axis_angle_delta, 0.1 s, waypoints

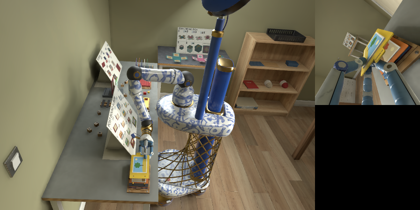R 213 462 81, -17 97 -16, 2 -16 -99, 0, tips 0 -11 146, 5 4 146, -6 4 146. Base. Camera 67 1292 1060, 10 -80 -59, -98 -17 7

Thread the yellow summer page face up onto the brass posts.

position: -0.3 1.5 -0.5; rotation: -0.74 -0.56 0.37 0.8; gripper: 1.9; thumb: 0.0 2.1 -1.2; index: -2.3 -1.5 -1.9; middle: 2.3 -1.4 -1.9
base: 0.0 0.0 0.0
